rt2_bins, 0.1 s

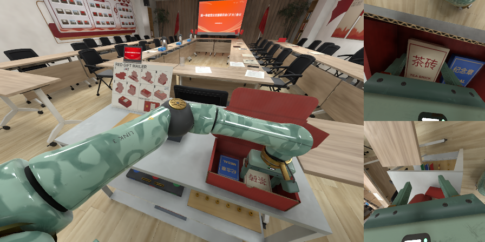R 554 -349 193, 46 10 -88, -87 -16 -47, 69. L 526 -108 18, 0 0 -100, -9 100 0, 85. Base. Head 26 38. Camera 215 38 451, 70 35 -62, 44 -90 0

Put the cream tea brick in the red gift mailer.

0 128 128 128 128 128 128 95 128 128 128 128 128 128 36 128 128 128 128 128
